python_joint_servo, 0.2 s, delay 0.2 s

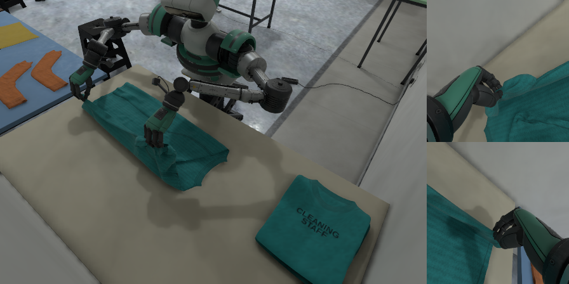R joints 62 68 -44 122 -134 71 -131, 566 -255 81, 16 0 -99, 99 0 16, 0, tips 16 46 121, 21 59 125, 4 55 124, -12 52 122, -28 54 109. L joints 108 64 -85 119 57 -71 59, 577 206 139, 15 0 -99, -99 0 -15, 0, tips 16 -45 121, 20 -59 125, 4 -58 124, -13 -53 122, -28 -56 109. Torso joints 153. Base. Camera 960 727 852, -54 -38 -75, -61 79 5
right.servo_j([1.085, 1.185, -0.768, 2.128, -2.332, 1.237, -2.288])
right.gripper.move(0.000)
right.move_thumb(0.016, 0.046, 0.121)
right.move_index(0.021, 0.059, 0.125)
right.move_middle(0.004, 0.055, 0.124)
right.move_ring(-0.012, 0.052, 0.122)
right.move_little(-0.028, 0.054, 0.109)
left.servo_j([1.892, 1.119, -1.482, 2.075, 1.001, -1.241, 1.035])
left.gripper.move(0.000)
left.move_thumb(0.016, -0.045, 0.121)
left.move_index(0.020, -0.059, 0.125)
left.move_middle(0.004, -0.058, 0.124)
left.move_ring(-0.013, -0.053, 0.122)
left.move_little(-0.028, -0.056, 0.109)
torso.move(0.153)
base.move(0.000, 0.000, 0.000)

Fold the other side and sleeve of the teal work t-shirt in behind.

right.servo_j([1.073, 1.203, -0.766, 2.147, -2.340, 1.223, -2.273])
right.move_thumb(0.018, 0.067, 0.110)
right.move_index(0.020, 0.042, 0.118)
right.move_middle(0.005, 0.048, 0.121)
left.servo_j([1.888, 1.140, -1.479, 2.108, 0.990, -1.245, 1.048])
left.move_thumb(0.019, -0.066, 0.110)
left.move_index(0.020, -0.042, 0.118)
left.move_middle(0.005, -0.051, 0.121)
left.move_ring(-0.013, -0.054, 0.122)
left.move_little(-0.028, -0.055, 0.109)
